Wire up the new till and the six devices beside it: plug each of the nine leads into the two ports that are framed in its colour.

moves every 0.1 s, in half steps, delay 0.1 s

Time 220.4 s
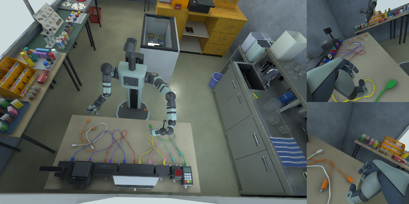C556 R388799408496590458400500508022t513515590i513563592m505537562r492534555e428696453 L531805378484589544594500534012t514478590i515443591m505463562r492466556e561739428

B481486525
hold
hold
hold
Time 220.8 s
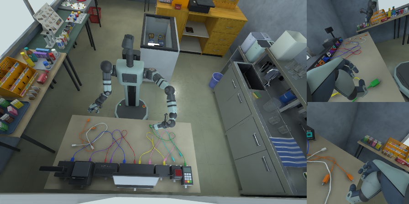C556 R390799409499591458400500502022t513515590i513563592m505537562r492534555e427697459 L534806388481588543592500540012t514478590i515443591m505463562r492466556e561741444

hold
hold
hold
hold
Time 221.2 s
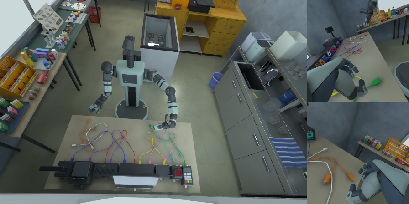C556 R390799409499591458400500502022t513515590i513563592m505537562r492534555e427696459 L534806388481588543592500540012t514478590i515443591m505463562r492466556e562740444

hold
hold
hold
L495508507
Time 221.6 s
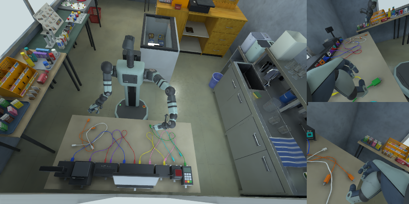C556 R390799409499591458400500502022t513515590i513563592m505537562r492534555e427697459 L535806387481588543592500540012t514478590i515443591m505463562r492466556e562740444

L491522508498500498500
L489544508495502497500
L486562511493502495500
L482570514491502496500
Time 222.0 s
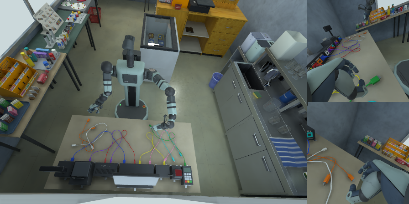C556 R390799409499591458400500502022t513515590i513563592m505537562r492534555e427697459 L533816389484590541592499539012t514478590i515443591m505463562r492466556e561742443

L484570513491502496500
L486562513
L488550513496502499500
L493532507
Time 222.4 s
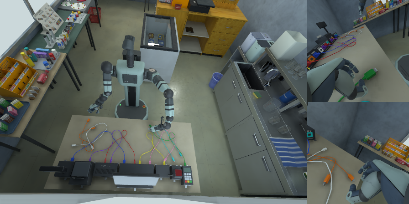C556 R390799409499591458400500502022t513515590i513563592m505537562r492534555e427697459 L530830391486592537593499537012t514478590i515443591m505463562r492466556e559747441

L497516505
L498506502
L498500502
hold
